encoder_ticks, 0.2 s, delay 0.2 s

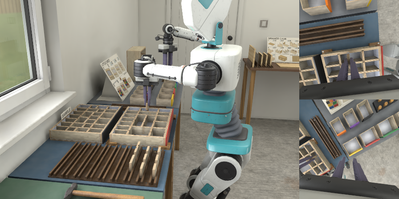R joints 120 72 -101 106 -76 104 62, 400 -379 239, 0 0 -100, -45 -89 0, 30. L joints 90 -9 -93 68 -89 87 -2, 440 -116 88, 0 0 -100, -98 -20 0, 9. Torso joints 327. Base. Camera -151 1438 666, 33 -89 -32, -94 -35 0
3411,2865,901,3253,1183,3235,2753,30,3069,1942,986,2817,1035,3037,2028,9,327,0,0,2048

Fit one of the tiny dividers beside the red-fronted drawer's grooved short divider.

3411,2865,901,3253,1183,3235,2753,30,3058,1941,977,2815,1027,3025,2027,0,327,0,0,2048
